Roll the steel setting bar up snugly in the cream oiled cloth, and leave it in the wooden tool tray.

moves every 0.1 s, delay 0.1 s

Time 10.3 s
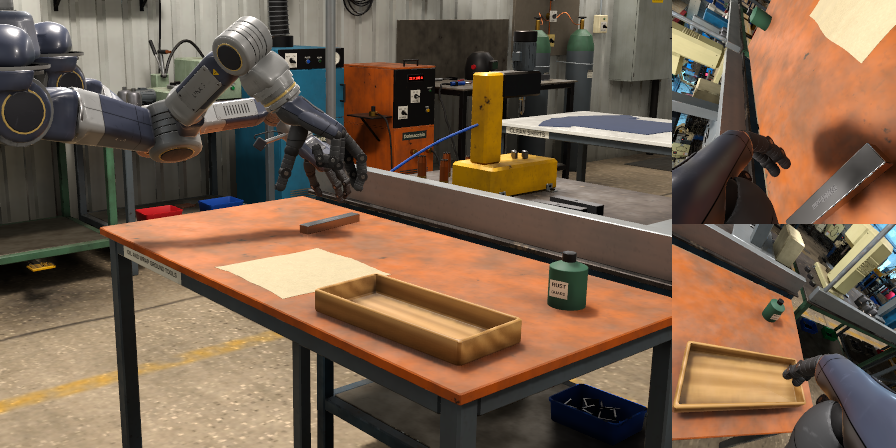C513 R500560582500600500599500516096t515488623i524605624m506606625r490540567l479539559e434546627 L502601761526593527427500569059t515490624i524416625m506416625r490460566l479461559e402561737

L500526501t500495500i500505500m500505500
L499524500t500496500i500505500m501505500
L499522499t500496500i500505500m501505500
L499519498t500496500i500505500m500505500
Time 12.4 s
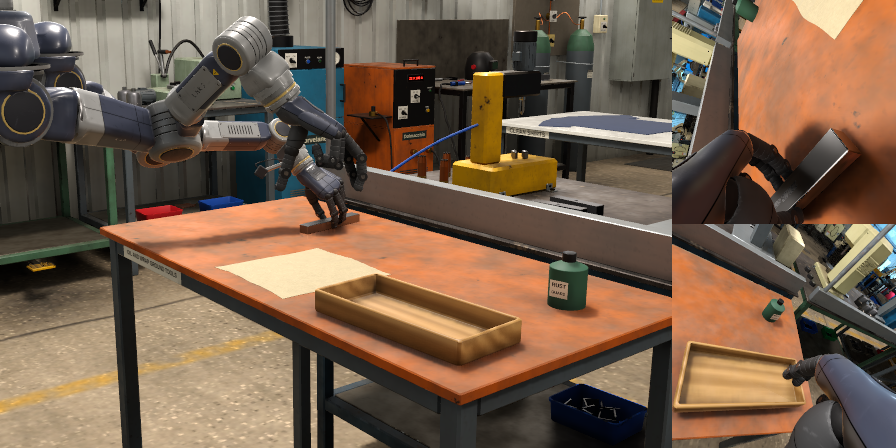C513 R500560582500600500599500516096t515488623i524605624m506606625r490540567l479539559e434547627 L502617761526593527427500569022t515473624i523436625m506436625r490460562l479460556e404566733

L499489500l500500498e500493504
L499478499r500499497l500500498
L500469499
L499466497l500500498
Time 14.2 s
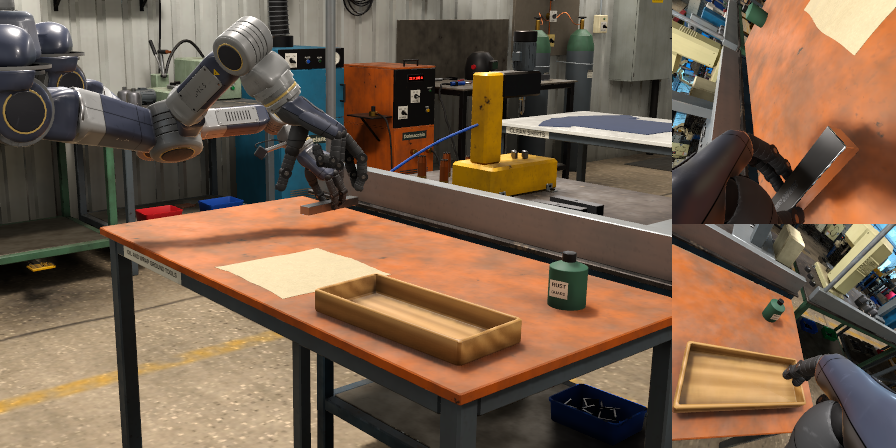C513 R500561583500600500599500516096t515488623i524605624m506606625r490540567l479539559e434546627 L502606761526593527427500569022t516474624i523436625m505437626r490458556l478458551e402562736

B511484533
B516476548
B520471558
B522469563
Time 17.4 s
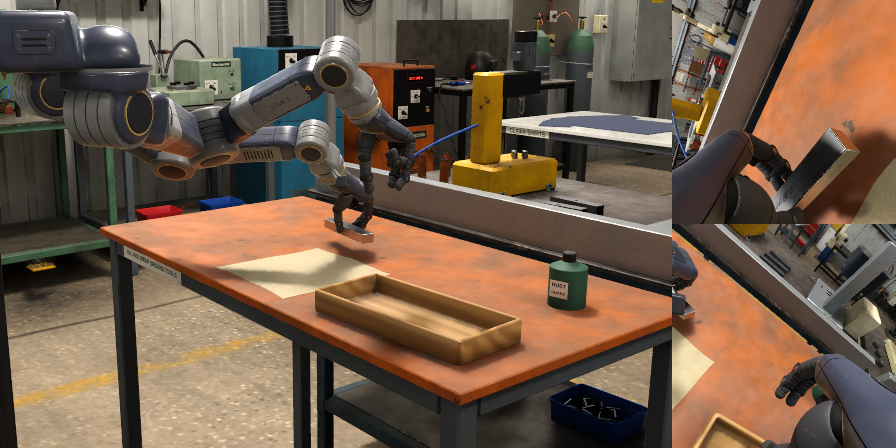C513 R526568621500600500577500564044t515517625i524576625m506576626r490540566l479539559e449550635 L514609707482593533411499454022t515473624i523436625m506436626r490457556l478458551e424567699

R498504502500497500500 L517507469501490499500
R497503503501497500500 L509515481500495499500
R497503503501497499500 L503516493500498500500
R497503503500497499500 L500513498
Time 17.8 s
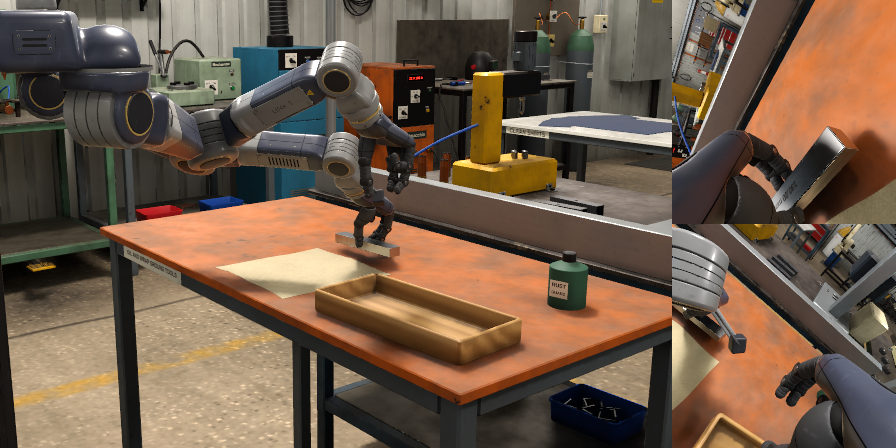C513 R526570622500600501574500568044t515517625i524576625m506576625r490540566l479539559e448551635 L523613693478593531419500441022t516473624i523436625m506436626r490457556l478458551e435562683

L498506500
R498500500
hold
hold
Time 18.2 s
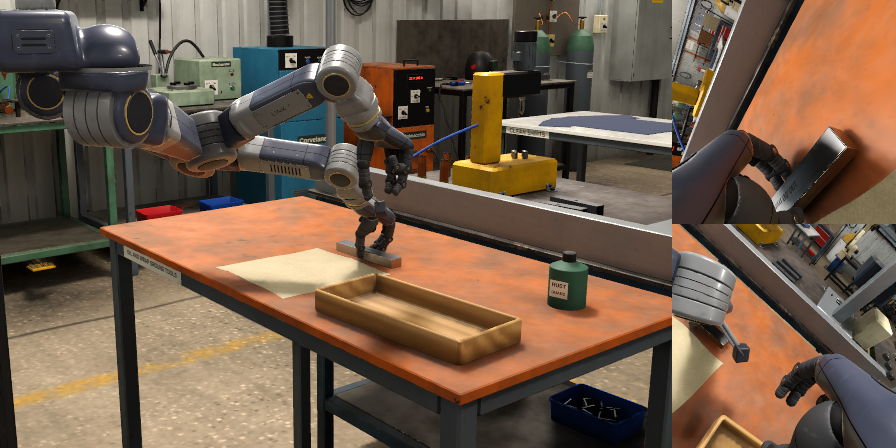C513 R525571623500600501572499570044t515517625i524576625m506576625r490540566l479539559e448552635 L523617693478593531419500441022t516473624i523436625m506436626r490457556l478458551e436563681

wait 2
R498498500
hold
R498498499
hold
Lt500472490m499515493
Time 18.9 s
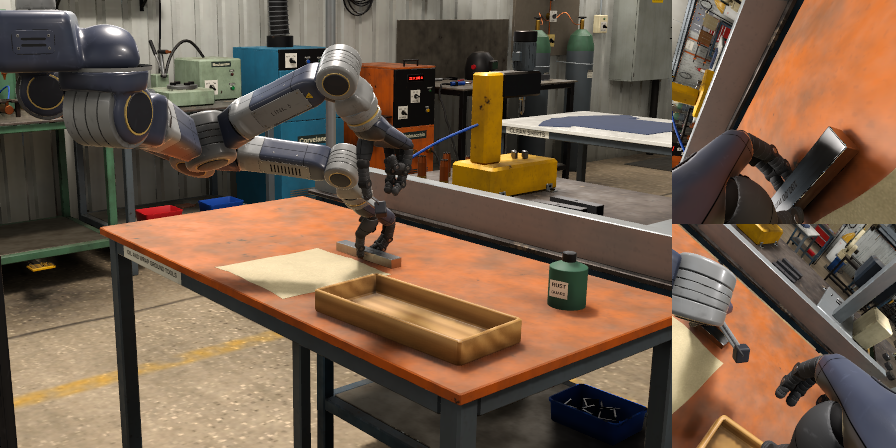C513 R525571623500600501572499570044t515517625i524576625m506576625r490540566l479539559e448552635 L523617693478593531419500441022t516473624i523436625m506436626r490457556l478458551e436563681

hold
L499497499
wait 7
R486507501 L498499500t500480494i499510497m500511496
R474515503 Lt500494499i500503499m500503499
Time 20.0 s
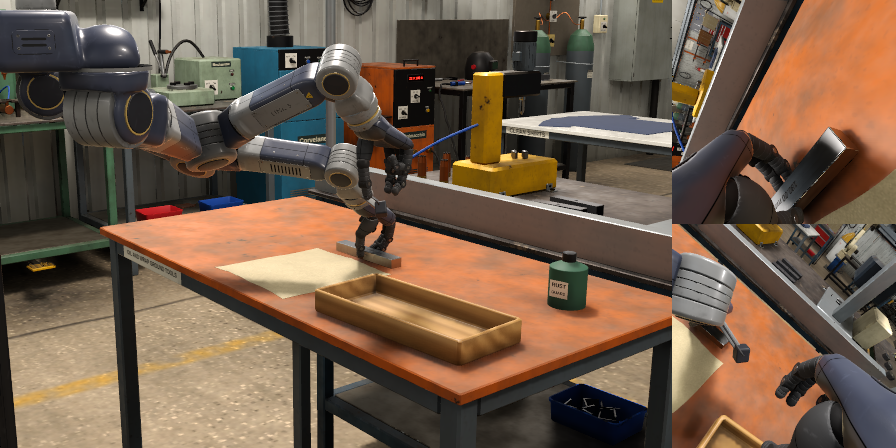C513 R525571623500600501572499570044t515517625i524576625m506576625r490540566l479539559e448552635 L523617693477593530419500441022t515473624i523436625m505437626r490457556l478458551e436562681

R470517504 Lt500501500i500499500m500499500
R471517504 L498497499t500502500i500498500m500498500
R472517503 L497486499t500503500i500497500m500497500
R472517503e470513498 L494475499t500504500i500496500m500495500
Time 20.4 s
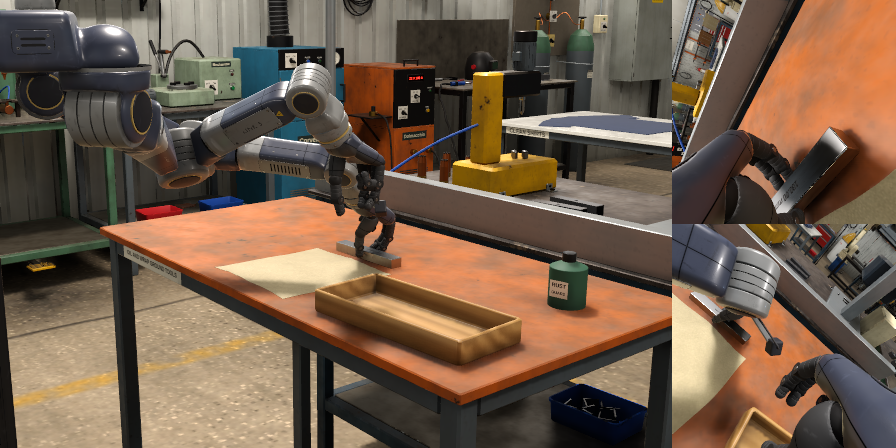C513 R512580625501600501572499570044t515517625i524576625m506576625r490540566l479539559e436560635 L523616693477593531419500441027t515476625i523433626m506434626r490457556l478458551e436562681

R471517503e468512497 L482477497498501498500t500508500i500489500m500489499r500500503l500501501
R471517504 L468486494495502497500i500491500m500491499r500502506l500501504
R473517505 L456495492494502496500t500504500i501495500r500501504l500502504
R477517505 L450500490493502496500r500502505l501502506
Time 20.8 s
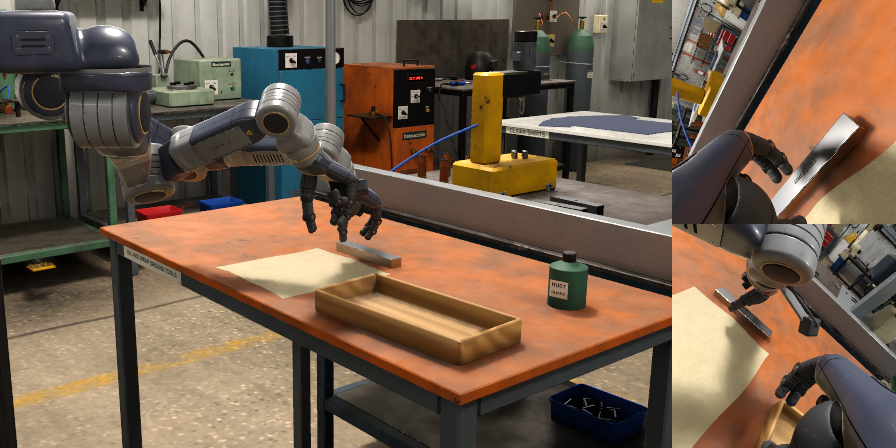C513 R500587627501600501572499570044t515517625i524576625m506576625r490540566l479539559e421566633 L513608691482595527418501443044t515483625i523424626m506424625r490458560l478459553e430566690

R481518506 L447502488492503496500m501500500r500501504e457530521
R485520507 L447502488492503496500r500502503l501501504e455528516
R488520508 L447503488493503497500r500500502e454528509
R491520509 L447503488493503497500r500500502e452529502
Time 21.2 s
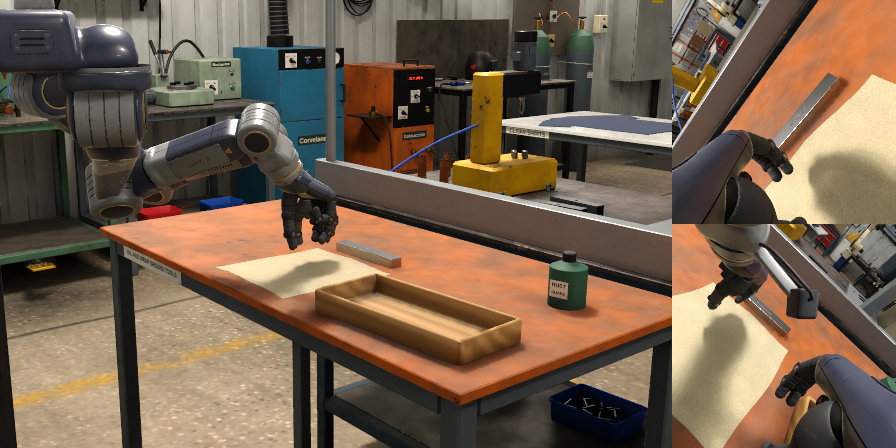C513 R492596630500600501572499570044t515517625i524576625m506576625r490540566l479539559e408572628 L491609686490598517416501446045t515483625i524424626m507424625r490460565l479461558e411580700

R492521510 L447503488492503496500l500500501e448529496
R492521510 L447503488492503496500e445527489
R492520509 L448503488493503497500e445525481
R492518508 L452502488493503497500e445526467
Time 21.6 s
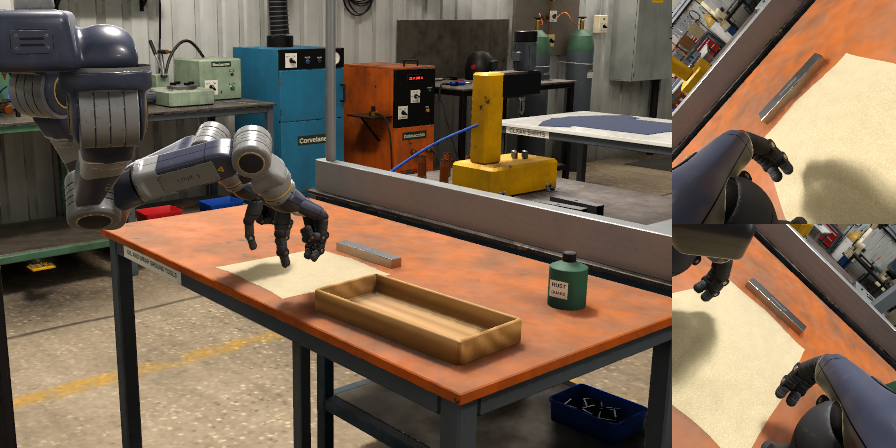C513 R489605635500600501572499570044t515517625i524576625m506576625r490540566l479539559e400576623 L468610681498600506413501451044t515483625i524424626m507424625r490460566l479461560e387593698

R495512505 L469501491495502498500e463519469
R498504501 L489500495
hold
hold
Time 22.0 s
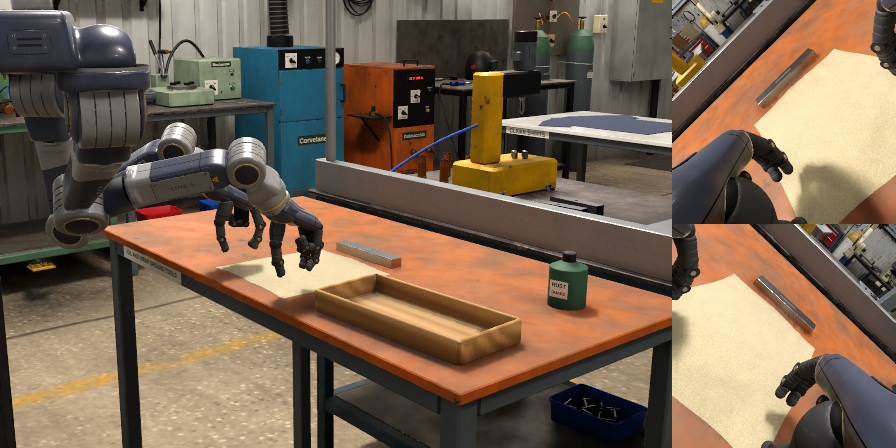C513 R487610637500600501572499570044t515517625i524576625m506576625r490540566l479539559e396577620 L457610678501600500412501453044t515483625i524424626m507424625r490460566l479461560e371600688

L499500499500500500500
hold
hold
R500499498
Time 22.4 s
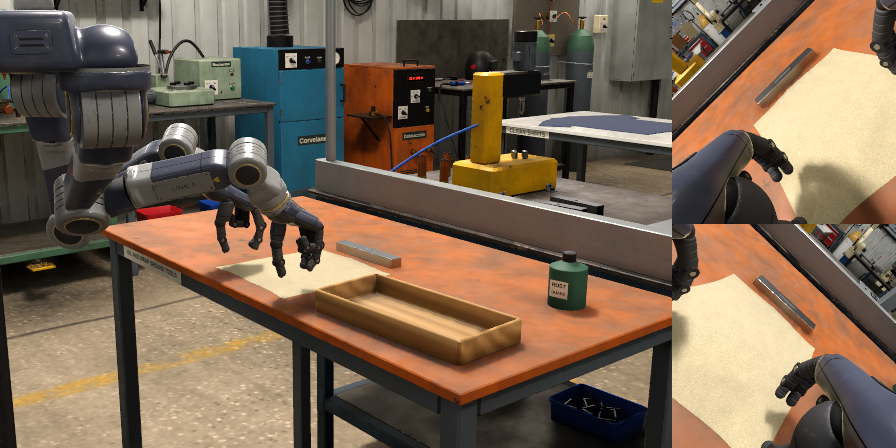C513 R487610637500600501572499570044t515517625i524576625m506576625r490540566l479539559e396577620 L457610678501600500412501453044t515483625i524424626m507424625r490460566l479461560e371600688

hold
hold
hold
R499511498 L499510499
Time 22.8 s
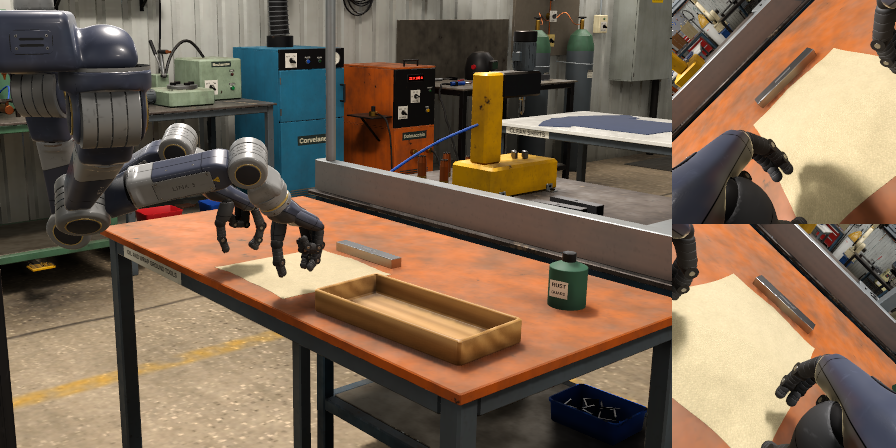C513 R487610637500600501572499570044t515517625i524576625m506576625r490540566l479539559e396577620 L457610678500600500412500453044t515483625i524424626m507424625r490460566l479461560e371600688

R499521498 L499519498
R499519498 L499518498
R499513498 L500512499
R499509499 L500509499
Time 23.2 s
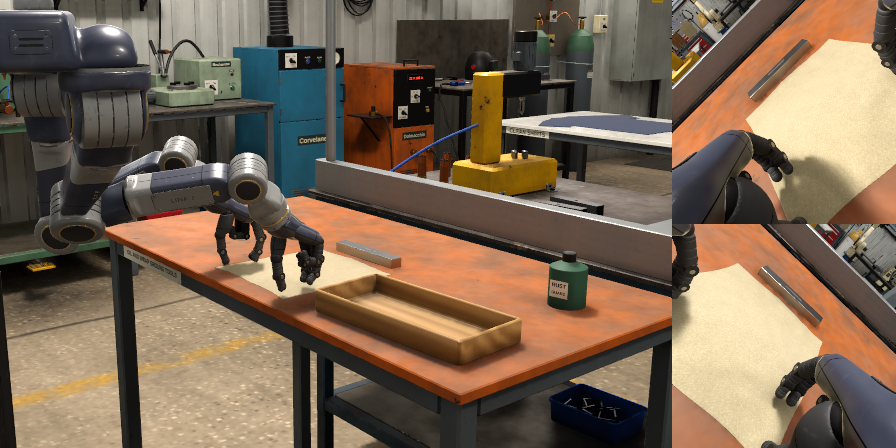C513 R487617636500600501572499570044t515517625i524576625m506576625r490540566l479539559e395580617 L457617678500600500412500453044t515483625i524424626m507424625r490460566l479461560e367602683

R500506499e499499500 L499506499
R500504499 L499504499t500499500
hold
hold
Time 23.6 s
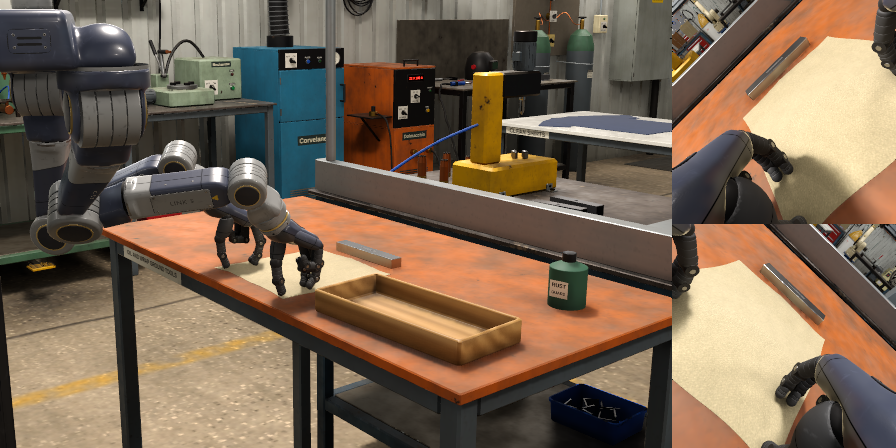C513 R487618636500600501572499570044t515517624i524576625m506576625r490540566l479539559e395580617 L457618678501600500412501452043t515482624i524424626m507424625r490460566l479461560e365602682

R500503500t500505500i500496500m500496500 L501503499t500496500i500506500m500505500
hold
R500502500i500496500m500496500 Li500506500m500505500
Rt500506500i500496500m500496500 Lt500496500i500506500m500505500
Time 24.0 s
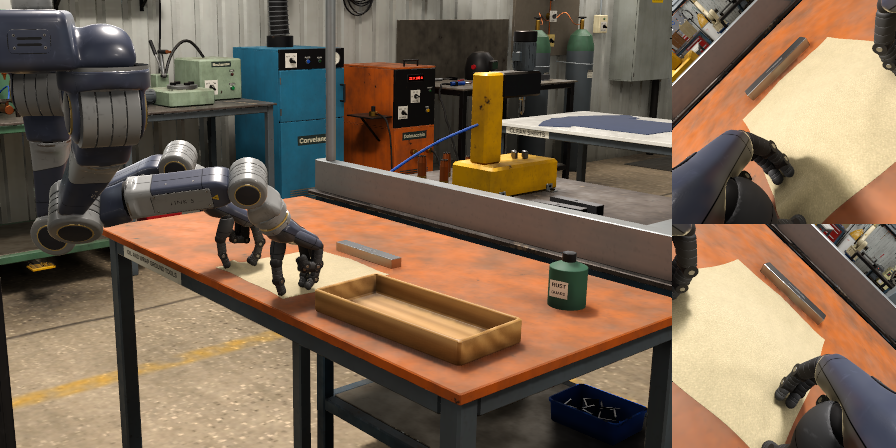C513 R487618636500600500572500570040t515518625i524573625m506573625r490540566l479539559e395580617 L457618677501600500412501453037t515481624i524428626m507428625r490460566l479461560e366602682

R500502500i500496500m500496500 Lt500496500i500506500m500505500
Rt500505500i500496500m500496500 L501502499t500496500i500506500m500505500
Rt501506499i500496500m500496500 Lt500496500i500506500m500505500
R500503501i500496500m500496500 Lt500495500i500506500m500505500
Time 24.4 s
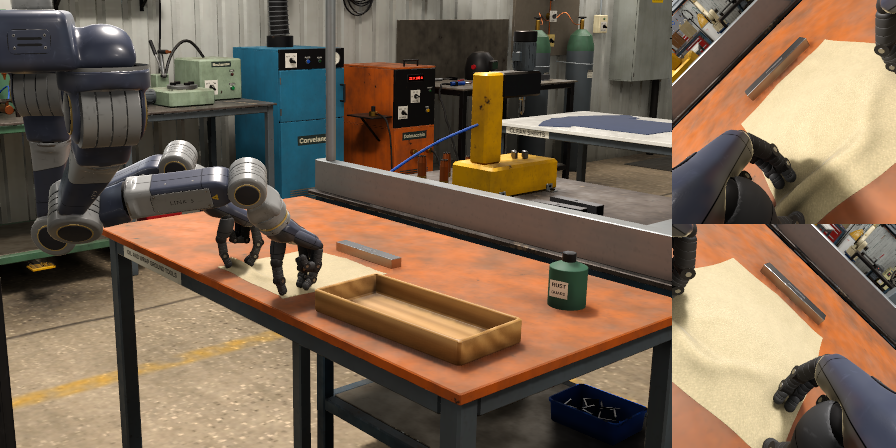C513 R486618636500600500572500570033t514520625i524568625m506568625r490540566l479539559e395580617 L457618677501600500412501453028t515477624i524435626m507434625r490460566l479461560e366602682

Rt501506500i500496500m500496500 Li500506500m500505500
Ri500496500m500496500 Lt501495500i500506500m500505500
R499502500t500504500i500496500m500496500 Lt501495500i500506500m500505500
Rt500505500i500496500m500496500 L501503499t501495500i500506500m500505500
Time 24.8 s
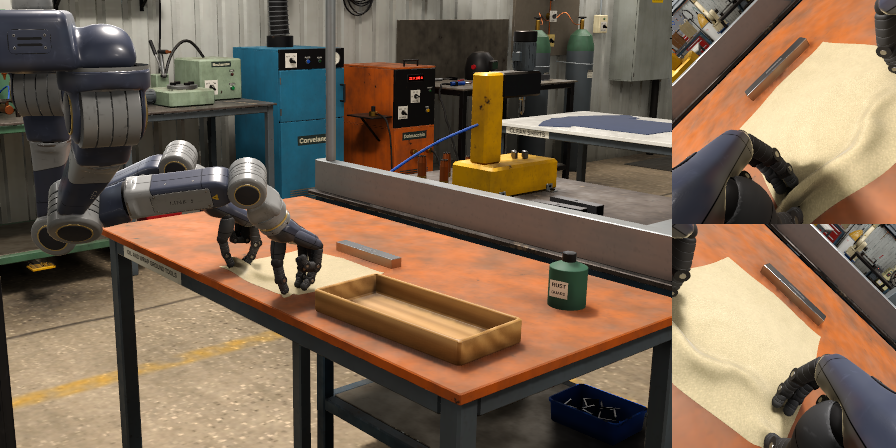C513 R486618637500600500572500570023t515525624i524563625m506563625r490540566l479539559e395579617 L457618677501600500412501453016t515473624i524442626m507440625r490460566l479461560e366602682

Rt501506500i500496500m500496500 Lt500495500i500506500m500505500
Ri500496500m500496500 Lt500495500i500506499m500505500
Rt501506500i500496500m500496500 L501503498t500495500i499506499m500505500
Rt501507499i500496500m500496500 Lt500495500m500505500
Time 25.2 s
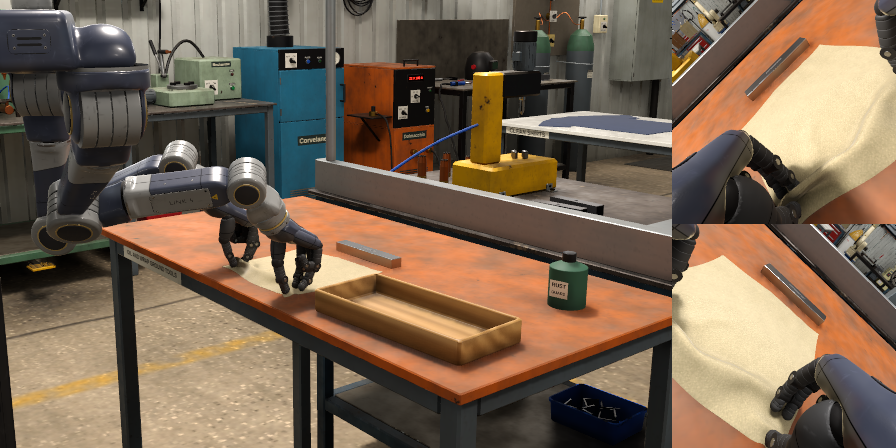C513 R486618637500600500572500570015t515528625i524558625m506558625r490540566l479539559e394579617 L458618677501600500412501453004t514467624i524450625m507446625r490460566l479461560e366602682

Ri500495500m500496500 Lt501495500m500505500
Rt500506500i500495500m500496500 Lt501494500m500505500
Rt500504500i500495500m500496500 Lt501494500
Rt500504500i500495500m500496500 Lt501494499m499503499
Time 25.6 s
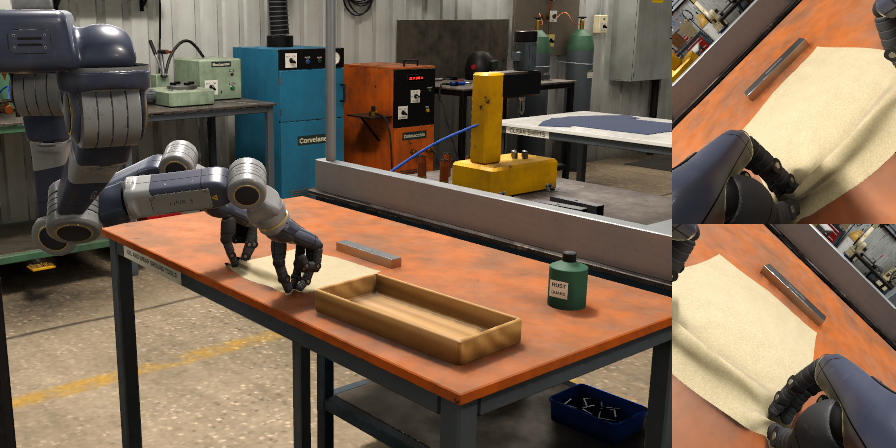C513 R486618637500600501572499570003t515534624i524553625m506553625r490540566l479539559e394579617 L458618677501600500412501452000t514465625i524452625m507451626r490460566l479461560e366602682

Rt500505500i500495499m500495500 Lt502484495i498506498m499507496r500500498l500500498
R500503500t500505500i500496499m500495500 Lt503476491i497510496m498512494r500500497l501500497
Rt500505500 Lt503474489i496512495m498513493
R500503500t500507500 Lr500500497l501499497
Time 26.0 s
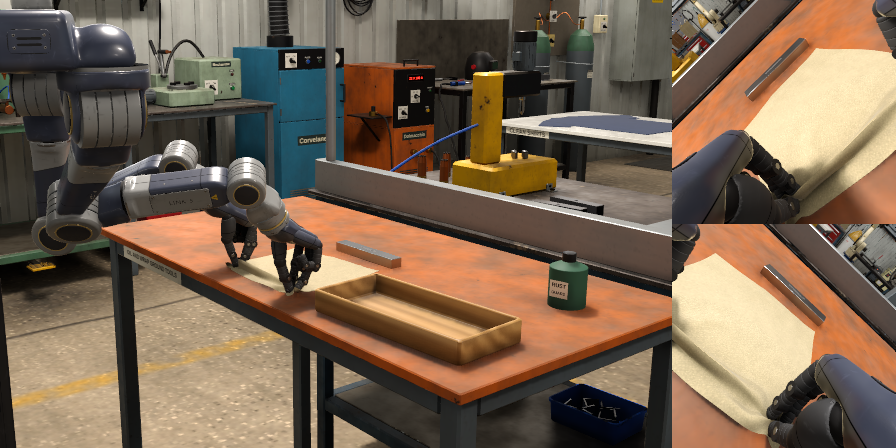C513 R486618637500600501572499570000t515537625i525549625m506548626r490540566l479539559e394579617 L458618677501600500412501453000t515463625i524453625m507452626r490460564l479461558e366602682

Rt500508499i499497499 Lt503474489r500500497
Rt501508497i498495498m500497498 Ll500500498
Rt502517493i497491496m499493496r500501498l500501498 Lr500500497l500500498
Rt503524490i495488495m499489494r500500497l501500497 Ll500500498
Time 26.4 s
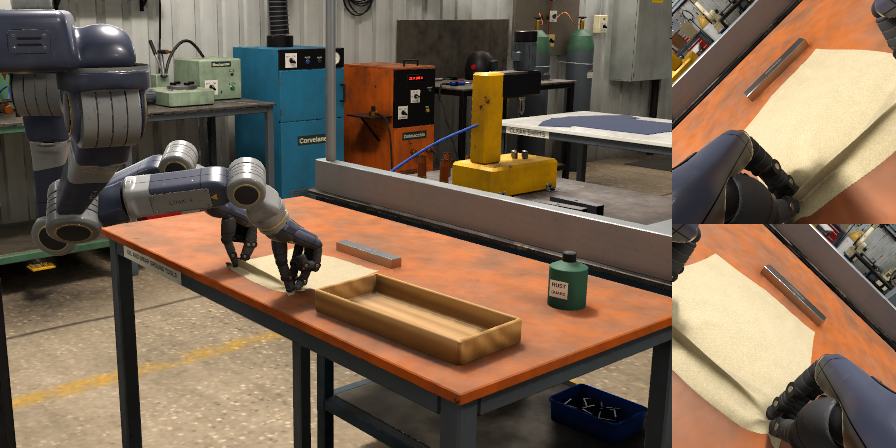C513 R486618637500600501572499570000t515539625i524549625m506547625r490540566l479539559e394579617 L458618677501600500412501453000t514463625i522453625m507452626r490460561l479460555e366602682

Rt503525489i495488494m499489494r500500497l501500497 Lr500499497l500499498
Rr500500497l501500497 L500503500l500499498
R500501499t503522490i498487494m500492495r500500497 L500502500t503475490m498511493r500499498
R502495501t503520492i500487495m500492496r500500497l500500498 L503495502t503477491i498510496m498510494l500499498
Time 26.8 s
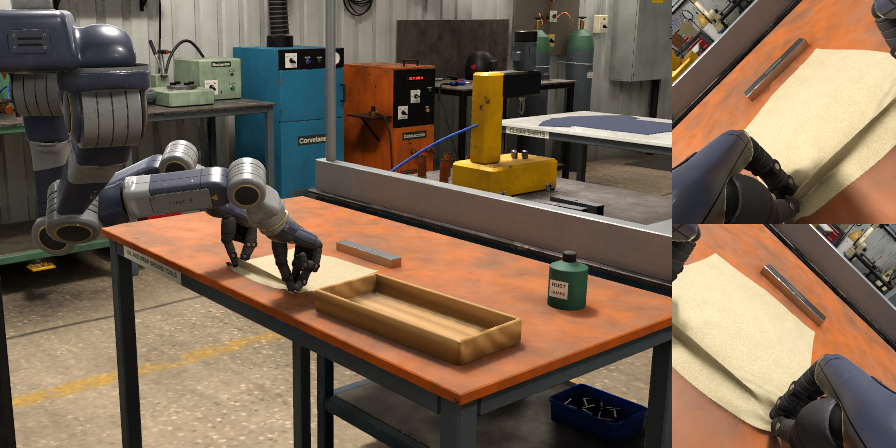C513 R486618637501600501572499570000t514542624i520551626m505545624r490540562l479539555e394579617 L458618677501600500412501453000t514463625i522453625m507452626r490459558l479459552e366602682

R504487503t503519493m500493496r500500497l500500498 L505487503t503478492i498509496m498510495r499499499
R505481503t502517493i498488495l500500498 L505482503t502479492m497509495r499499499l500499499
R504481502t501512495i497492496m501496497r500501497l500501498 L504482502t502480493i498508497
R502488501t502511495i497493497m502496498 L502488501t502480493r500499499
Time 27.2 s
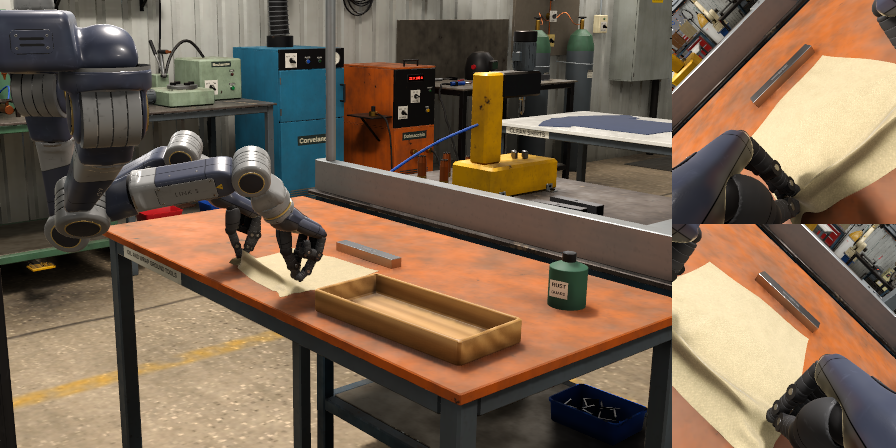C513 R488613639500600500572499570000t514547623i523546624m503543623r490540559l479539553e396578619 L460613679500600500412500452000t514464625i523454624m506452626r490458556l478458551e371601685

Rm502497498l500501499 Lt503481493i498507497
Rt501498501i500502501m502506501r500502500l500501500
Rt499496501i499503500m500507501r500500503l500500503 Li497506497m502508496
Rr500500505l501499505 Lt503482494i497507497
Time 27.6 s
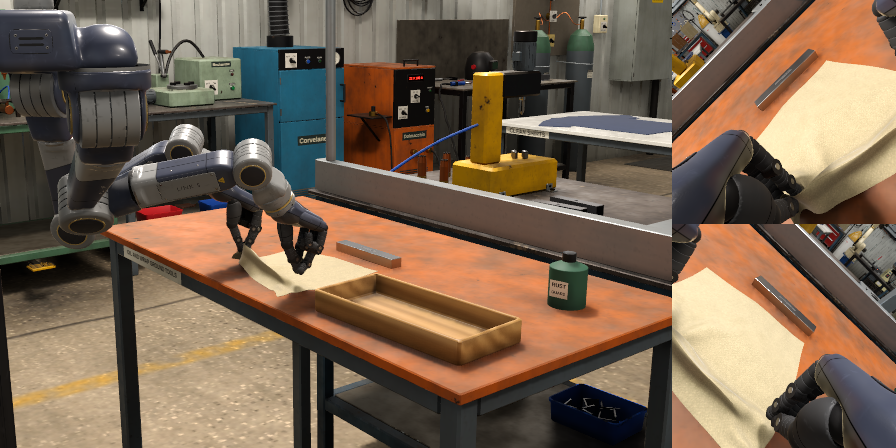C513 R489611639500600501572499570000t516546623i525550626m506545623r490542557l478541552e398577621 L460611679500600500412501453000t514463625i524453625m503453626r490457556l478458551e373600688

Rt499499500i499498499m500503501r500499505
R500501499t499499500i500499499m500503502
Rr500500501 L499501500
R500501499t499498500m500504502
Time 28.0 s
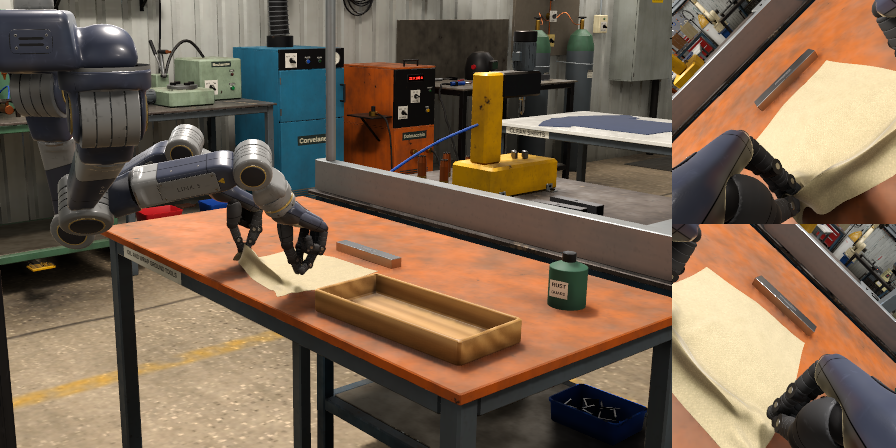C513 R489611639500600501572499570000t516546623i524550625m505546623r490541563l479539557e398577621 L460611679500600500412501453000t515463625i524453625m508452626r490457556l478458551e373600688

Ri500501500 L500501499
Rt498498500m499504502
Rr500500499l500500499 Lt501483494
Rt498498499i501501500m499505502
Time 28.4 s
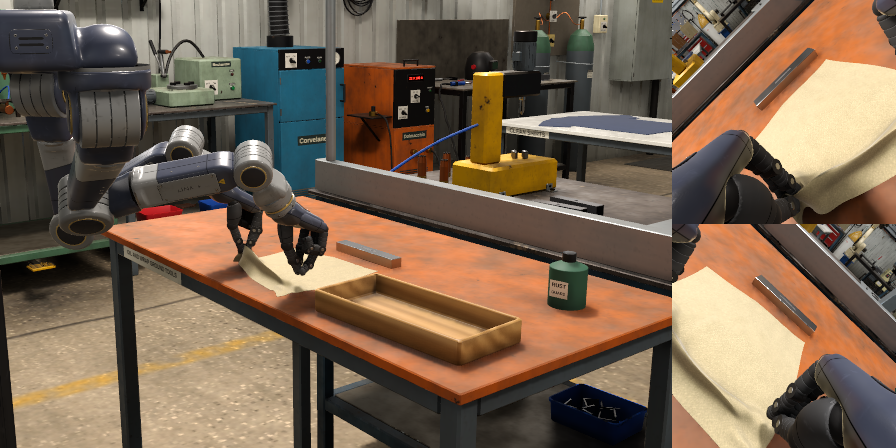C513 R489611639500600501572499570000t515546622i524550625m505546623r490541563l479539557e398577620 L460611679500600500412500453000t515463625i524453625m508452626r490457556l478458551e373600687

Rt499497500i502505502m499506503
R499500500500499500500t499488501i503510502m500514504r500500501l500500501
R498501500t499476502i502523502m499521504r500500502l500500502
R498501500500499500500t498471501i502525501m498529503l500500503
R497501500t500479500i501520499m500519499r500500502l500500502
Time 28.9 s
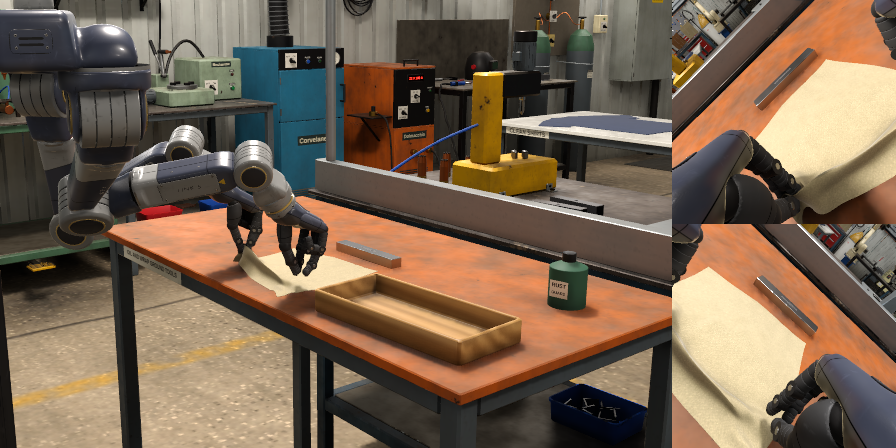C513 R489612639500600500571499570008t514535623i527558628m504558627r490541563l479539557e398577620 L460611679500600500412500453000t515463625i524453625m508452626r490457556l478458551e373600687

R497501500500499500500t500490500i499511498m501511499r500500502l500500502
R498501500i498504499m502503499
R498501501500499500500t501500501i498501499
R498502501i498499500m501500500
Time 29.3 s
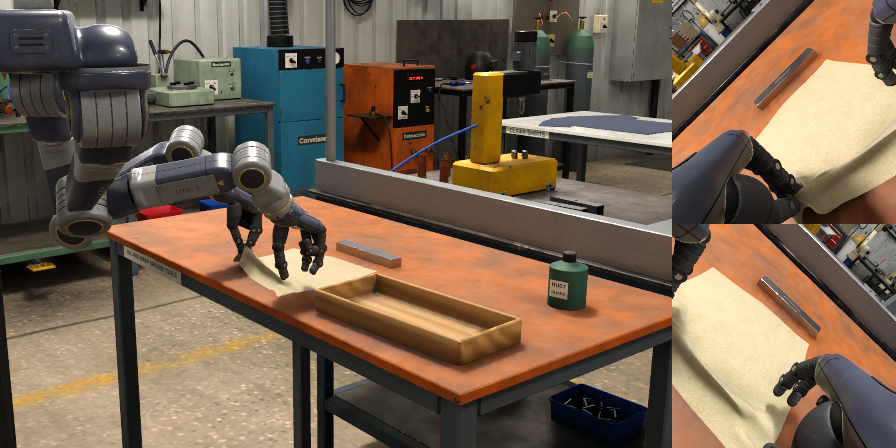C513 R488612640500600500570500571047t514515623i526578626m504578626r490541565l479539559e397578620 L460611679500600500412501453000t515463625i524453625m508452626r490457556l478458551e373600687

R498502500500499500500
R497501500t500501500m501499499
R497501501500499500500t500501500i500499499
R498501501t500502500i500499499
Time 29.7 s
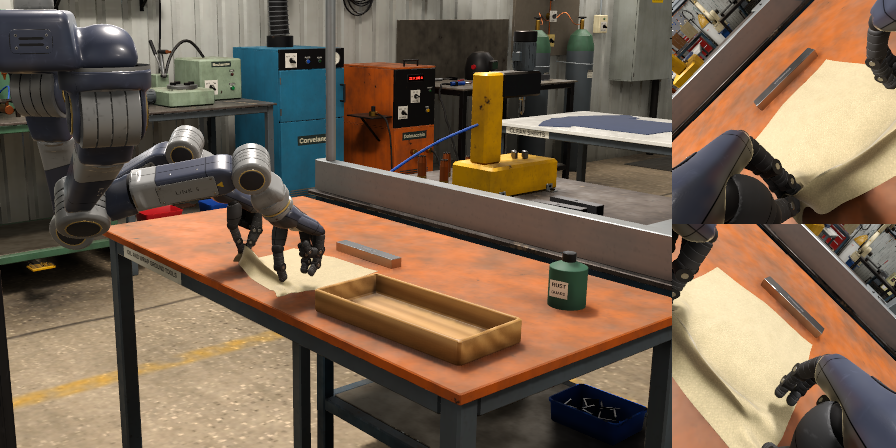C513 R487613641500600500569500572046t515516624i524577626m506577626r490541566l479539560e396578619 L460611679500600500412500453000t515463625i524453625m508452626r490457556l478458551e373600687

R498501500501499500500
R498501500
R499500499500499500500
R499500499
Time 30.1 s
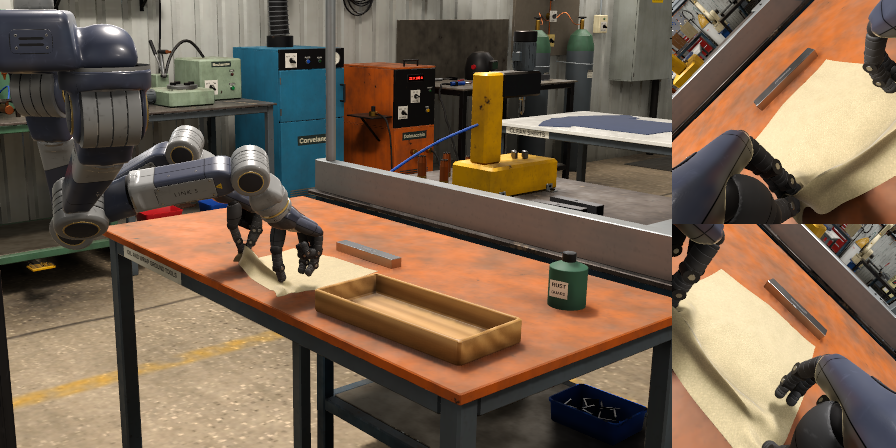C513 R486614641500600501568499573044t515517624i524576625m506577625r490541566l479539560e396578618 L460611679500600500412500453000t515463625i524453625m508452626r490457556l478458551e373600687

hold
hold
R500503499e499499501
R500506499e499500500
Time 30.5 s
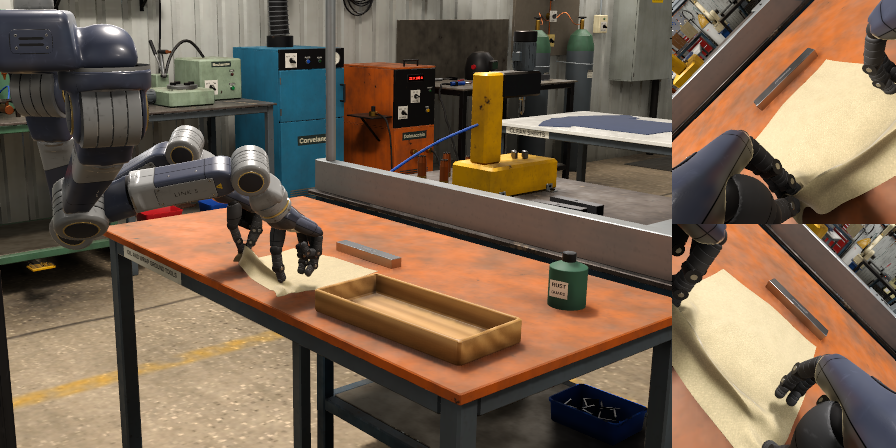C513 R486614641500600500568500573044t515517624i524576625m506577625r490541566l479539560e396578618 L460611679500600500412501453000t515463625i524453625m508452626r490457556l478458551e373600687

R499509499e499502498
R499510498
R500508499 L499499499
R500506499
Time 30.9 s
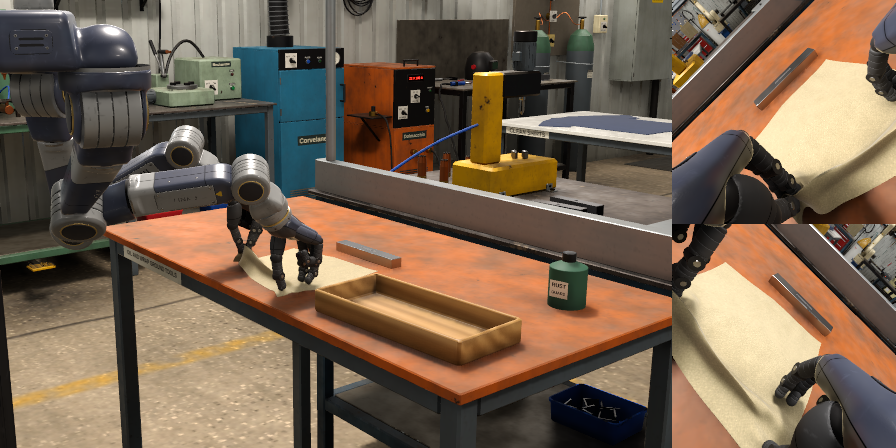C513 R486618641500600500568500573044t515517624i524576625m506577625r490541566l479539560e395579618 L460611679500600500412501453000t515463625i524453625m508452626r490457556l478458551e373601687

R499503499
hold
hold
Rt501503500i500496500m501496500
Rt501504500i500495500
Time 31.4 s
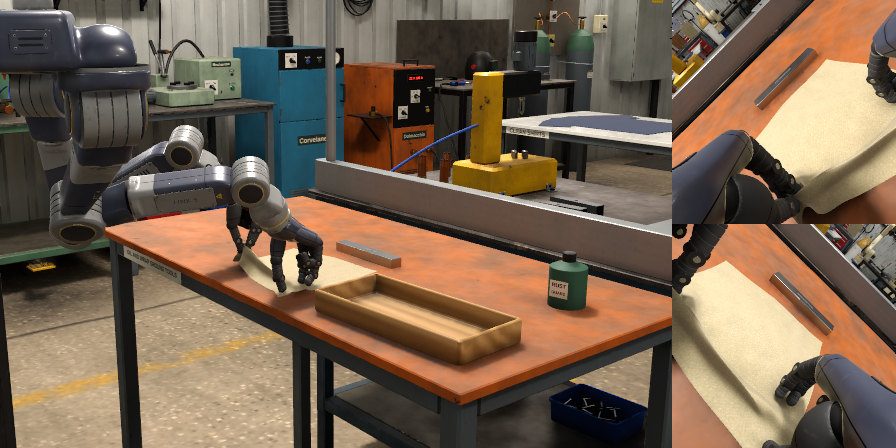C513 R486618641500600500568500573043t514518624i524576625m506576625r490541566l479539560e395580617 L460611679500600500412501453000t515463625i524453625m508452626r490457556l478458551e373601687

R499503499m500496500
Ri499495500m500496500
Rt500503500i500495500m500496500
Rm500496500
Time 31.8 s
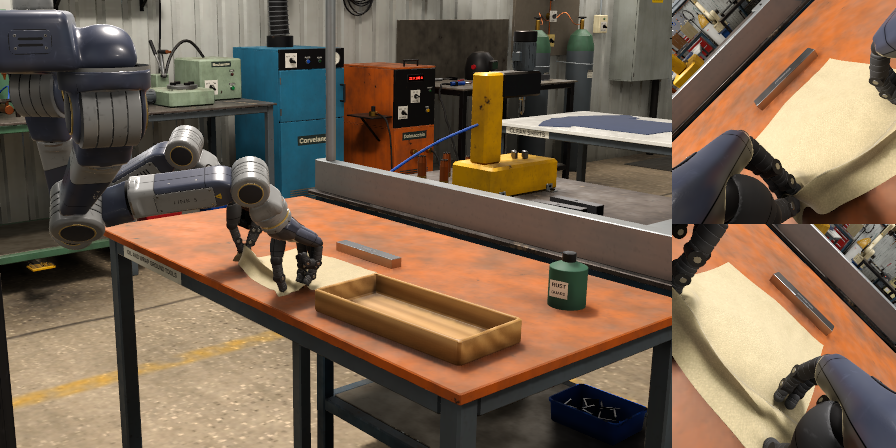C513 R486619641500600501568500573035t515520624i524570625m506571625r490541566l479539560e395580617 L460611679500600500412501453000t515463625i524453625m508452626r490457556l478458551e373601687

Rt500504500i500496500m500496500
Ri500496500m500496500
Ri500496500m500496500
Rt501504500i500496500m500496500
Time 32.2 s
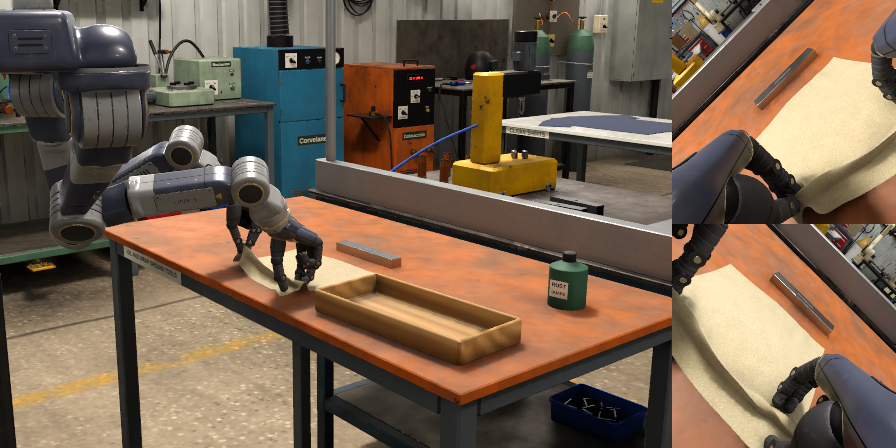C513 R486619641500600501568500573027t514523624i524565625m507566625r490541566l479539560e395580617 L460611679500600500412501453000t515463625i524453625m508452626r490457556l478458551e373601687

Ri500496500m500496500
Ri500496500m500496500
Rt500504500i500496500m500496500
Ri500496500m500496500
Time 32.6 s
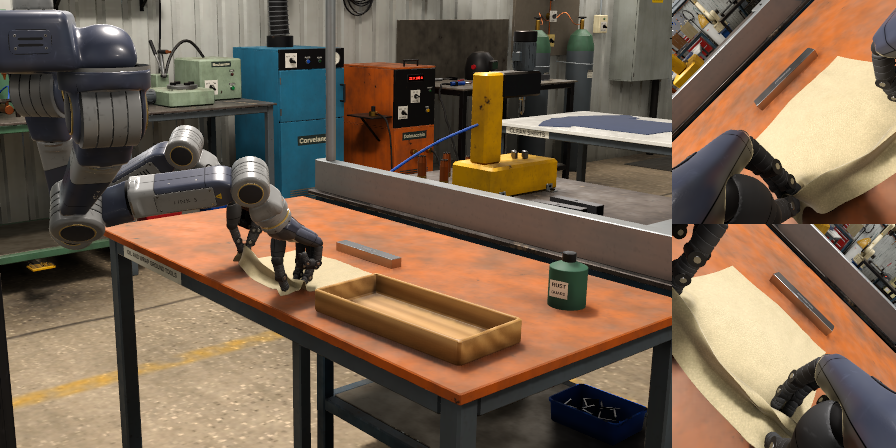C513 R486619641500600501568500573020t515526624i524560625m507561625r490541566l479539560e395580617 L460611679500600500412501453000t515463625i524453625m508452626r490457556l478458551e373601687

Rt500504500i500496500m500496500
Rt500504500i500496500m500496500
Ri500496500m500496500
Rt501504500i500496500m500496500
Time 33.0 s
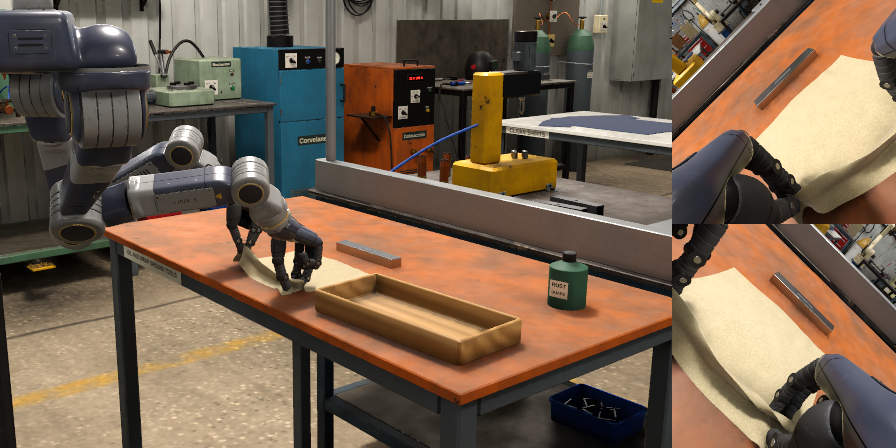C513 R486618641500600501568500573011t514529624i524555625m507556625r490541566l479539560e395580617 L460611679500600500412501453000t515463625i524453625m508452626r490457556l478458551e373601687

Rt501504500i500496500m500496500
Ri500496500m500496500
Rt500504501i500496500m500496501
Rt500504500i500496499m500496500
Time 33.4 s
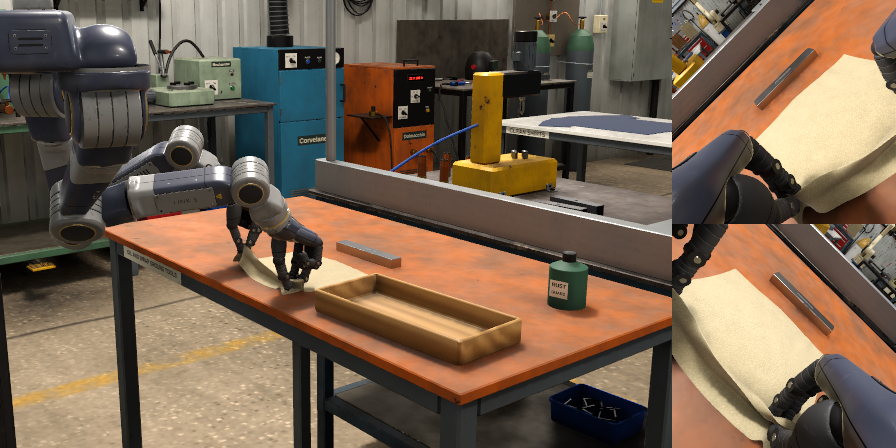C513 R486619641500600501568499573002t515533624i524550625m507551625r490541566l479539560e395580617 L460611679500600500412501453000t515463625i524453625m508452626r490457556l478458551e373601687

Rt500505500m500496500
Rt500506500
Rt501505499i499500500
Rt501514496i498496499m499494497r500500498l500500498
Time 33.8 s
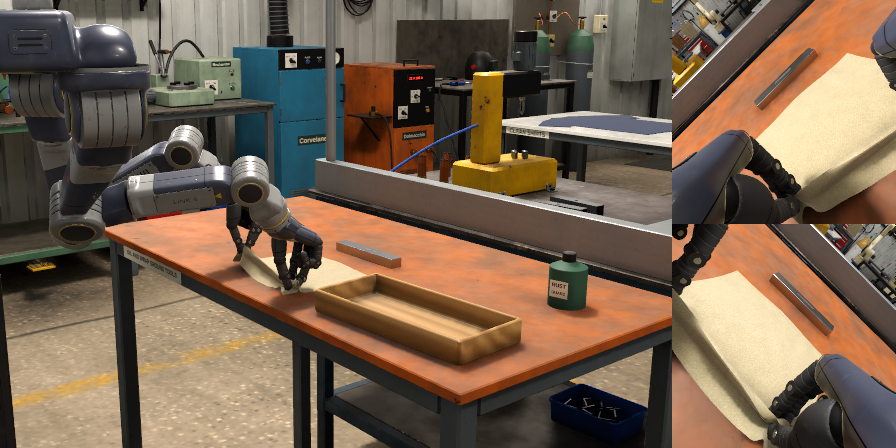C513 R486618641500600501568499573000t515534625i524547625m507548626r490541566l479539560e395580617 L460611679501600500412501453000t515463625i524453625m508452626r490457556l478458551e373601687

Rt502523491i496491496m498489494r500500497
Rt503525490i496489495m498488493l501500497
Rt503525490r499500497
Rr499500497l501501498
R500503499l501500498
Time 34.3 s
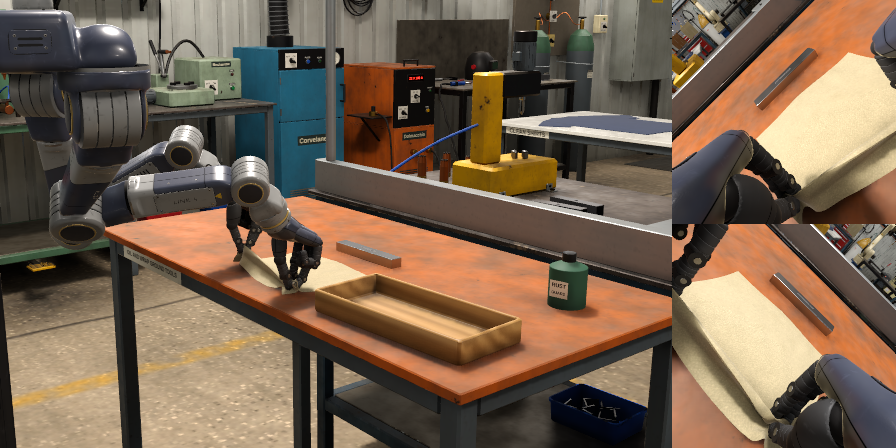C513 R486618641500600501568499573000t514536625i522547625m506548625r490541562l479539557e395580617 L460611679500600500412501453000t515463625i524453625m508452626r490457556l478458551e373601687

Rr500500497l500500498
Rl500500498
R499503499r500501497l500500498
R499503500l500501498
Rr500501498l500501498
Rr500501498
Rl500501499
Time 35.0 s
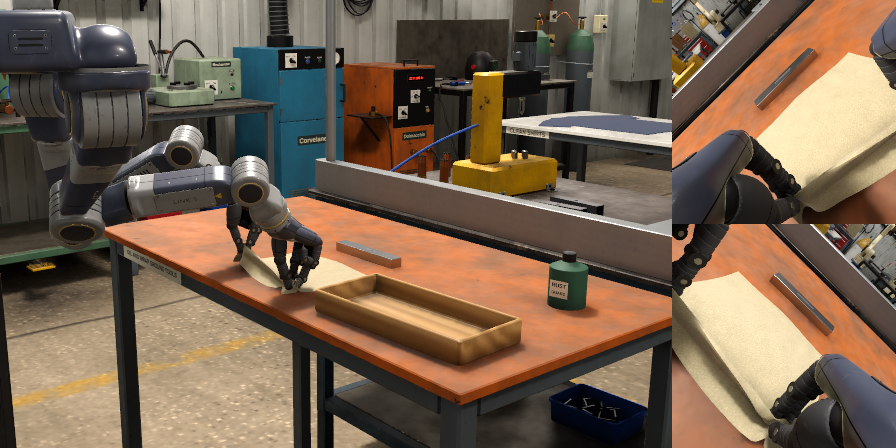C513 R486618641500600500568500573000t514536625i522547625m506548625r490542557l478541552e395579617 L460611679500600500412501453000t515463625i524453625m508452626r490457556l478458551e373601687

Rr500501499l500501499
R499503500
Rr500501500
hold
R499503500
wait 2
R500496500502500501500t503522491i498491496m499489494
R502488501503501502500t503521492m499490494
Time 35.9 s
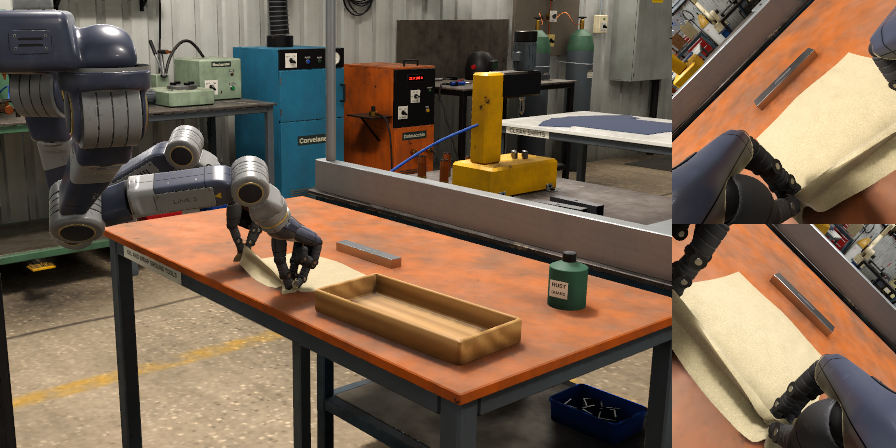C513 R486618642500600501568500573000t514536625i522547625m506548625r490543556l478542551e395579617 L460611679500600500412501453000t515463625i524453625m508452626r490457556l478458551e373601687

R503483501503501503500t503519493i498492497m499491495
R502483500503501503500t502518494
R501489499i498493497
Rt502517494m501492496
